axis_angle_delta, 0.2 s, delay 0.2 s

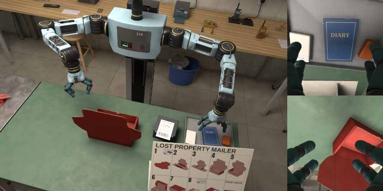R 462 -195 1021, 21 17 -96, -49 87 5, 60, tips 19 -38 120, 19 38 120, -19 37 120, -19 -38 120. L 419 519 916, 0 0 -100, -18 98 0, 112, tips 18 65 131, 19 -64 131, -19 -65 131, -19 64 131. Base. Camera 1163 267 1882, -66 -12 -74, -23 97 5

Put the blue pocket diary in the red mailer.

right gripper: 6.0; thumb: 0.0 0.0 0.0; index: 0.0 0.0 0.0; middle: 0.0 -0.1 0.0; ring: 0.0 0.0 0.0
left position: -1.0 0.6 -2.6; gripper: 10.6; thumb: 0.0 -0.4 0.0; index: 0.0 0.3 0.0; middle: 0.0 0.3 0.0; ring: 0.0 -0.3 0.0
base: 0.0 0.0 0.0
